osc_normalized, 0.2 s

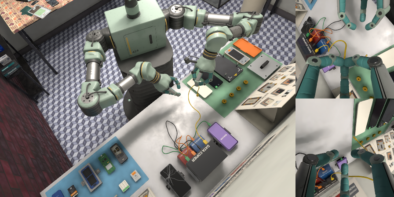R 364 94 942, 25 58 -77, 24 74 63, 32, tips 0 -24 147, 21 12 147, -21 12 147. L 409 186 1019, 30 -40 -86, -94 -24 -22, 0, tips 0 6 133, 7 -5 134, -7 -5 133. Base. Camera 871 -105 1873, -49 4 -87, 30 95 -12

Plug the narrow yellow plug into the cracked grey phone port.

[-0.003, 0.001, -0.003, 0.002, 0.021, -0.014, 0.54, 0.000, 0.000, 0.000, 0.000, 0.000, 0.000, 0.000, 0.000, 0.000, 0.000, 0.000, 0.000, 0.000, 0.000, 0.000, 0.98, 0.000, 0.000, 0.000, 0.000, 0.000, 0.000, 0.000, 0.000, 0.000, 0.000, 0.000, 0.000]
